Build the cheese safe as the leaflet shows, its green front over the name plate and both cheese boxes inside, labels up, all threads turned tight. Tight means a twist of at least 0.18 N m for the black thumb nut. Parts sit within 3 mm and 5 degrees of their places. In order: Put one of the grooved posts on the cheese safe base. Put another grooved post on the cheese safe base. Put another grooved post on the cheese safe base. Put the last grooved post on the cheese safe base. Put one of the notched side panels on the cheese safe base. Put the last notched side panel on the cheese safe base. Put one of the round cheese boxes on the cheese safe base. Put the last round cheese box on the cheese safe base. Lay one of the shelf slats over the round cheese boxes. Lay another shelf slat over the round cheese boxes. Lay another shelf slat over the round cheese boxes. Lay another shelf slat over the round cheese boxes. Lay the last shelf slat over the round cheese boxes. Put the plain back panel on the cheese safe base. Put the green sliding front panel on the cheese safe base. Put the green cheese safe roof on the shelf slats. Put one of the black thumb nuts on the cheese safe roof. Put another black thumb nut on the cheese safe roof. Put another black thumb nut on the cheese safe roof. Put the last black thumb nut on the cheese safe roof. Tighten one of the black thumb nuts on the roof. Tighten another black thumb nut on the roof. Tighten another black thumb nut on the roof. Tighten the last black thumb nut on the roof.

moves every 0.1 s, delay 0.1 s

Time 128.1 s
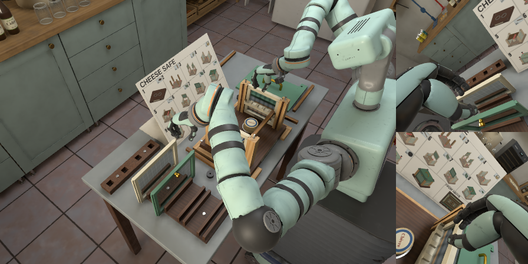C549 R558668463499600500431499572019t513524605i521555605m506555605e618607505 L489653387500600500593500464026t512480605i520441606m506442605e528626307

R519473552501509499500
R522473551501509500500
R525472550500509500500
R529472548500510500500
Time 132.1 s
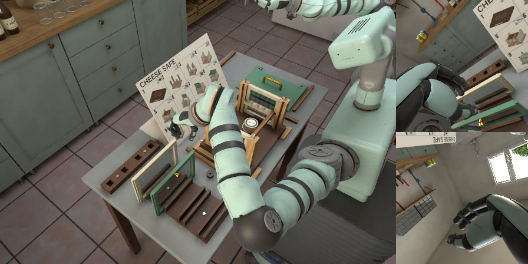C549 R553606515430474567432495427019t513524605i521555605m506555605e672623518 L490653387500600500593500464026t512480605i520441606m506442605e528626307

R502512506450508498500
R506516506450511497500
R511520508450515497500
R517523509452520496500
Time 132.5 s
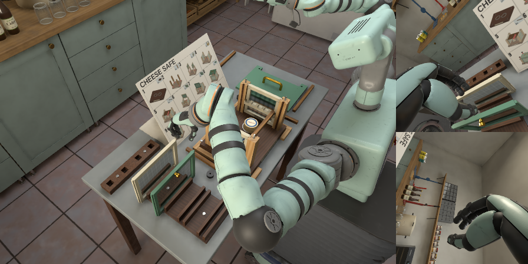C549 R554614520440533573424450459019t513524605i521555605m506555605e669621518 L490653387500600500593500464026t512480605i520441606m506442605e528626307

R522525509454524496500
R526524507458527495500
R529522505462529494500
R531520502467528494500
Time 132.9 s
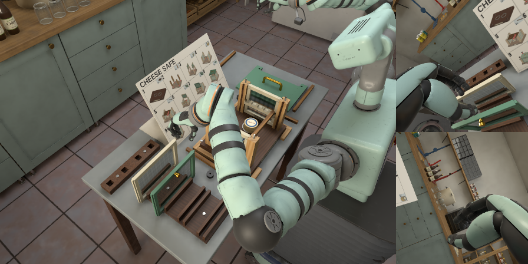C549 R564627523465580549418448525019t513524605i521555605m506555605e669619517 L490653387500600500593500464026t512480605i520441606m506442605e528626307

R530516499473527494500e497499501
R529512497478524494500e495500501
R526509496482521493500e496498500
R523505495486518493500e496497500
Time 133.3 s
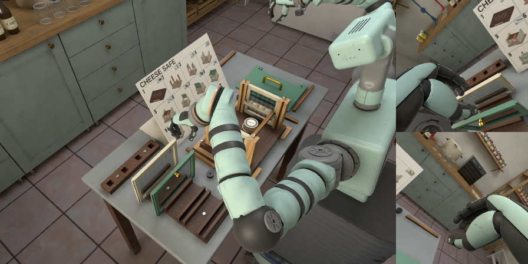C549 R577636522486597519435476572019t513524605i521555605m506555605e669618517 L490653387500600500593500464026t512480605i520441606m506442605e528626307

R520503496490515494500e497497500
R517501496492512495500e498498500
R514500497494510496500e497499500
R510500498496507497500
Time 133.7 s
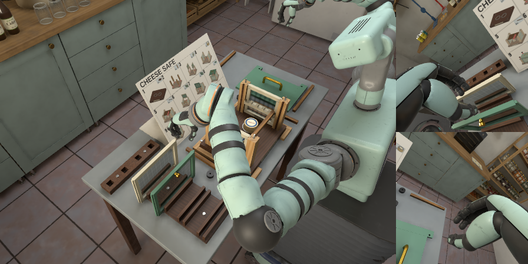C549 R586638520497600504453495588019t513524605i521555605m506555605e669617516 L490653387500600500593500464026t512480605i520441606m506442605e528626307

R506499498498504498500
R504498499499502499500
hold
hold
